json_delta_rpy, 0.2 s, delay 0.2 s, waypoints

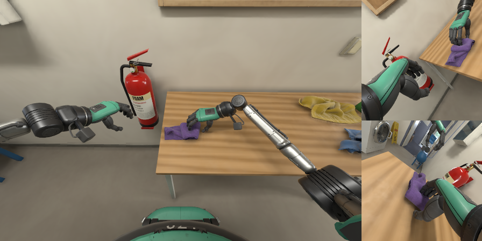R 482 -80 845, 2 25 -97, 6 97 26, 55, tips 15 12 124, 21 81 125, 4 82 126, -12 82 121, -27 84 109. L 438 223 951, 25 -15 -96, -83 48 -29, 44, tips 15 -18 124, 21 -77 125, 4 -76 125, -12 -77 121, -27 -78 109. Base. Head 0 43. Camera 126 0 1317, 66 0 -75, 0 -100 0

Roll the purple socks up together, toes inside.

{"right": {"position": {"x": 0.4, "y": 0.8, "z": -2.7}, "rotation": {"roll": -0.1, "pitch": 0.0, "yaw": 0.0}, "thumb": {"thumb_x": 0.1, "thumb_y": 1.0, "thumb_z": 0.0}, "index": {"index_x": 0.3, "index_y": -0.1, "index_z": 0.0}, "middle": {"middle_x": 1.0, "middle_y": 0.0, "middle_z": -1.0}, "ring": {"ring_x": 0.0, "ring_y": 0.2, "ring_z": 0.0}, "little": {"little_x": 0.1, "little_y": 0.0, "little_z": 0.0}}, "left": {"position": {"x": 0.1, "y": -0.1, "z": 0.0}, "grip": 0.47, "thumb": {"thumb_x": 0.1, "thumb_y": 1.1, "thumb_z": -0.3}, "middle": {"middle_x": 0.0, "middle_y": 0.1, "middle_z": 0.0}, "ring": {"ring_x": 0.0, "ring_y": -0.2, "ring_z": 0.0}, "little": {"little_x": 0.1, "little_y": 0.2, "little_z": 0.0}}, "base": {"forward": 0.0, "left": 0.3, "turn_left": 0.0}}
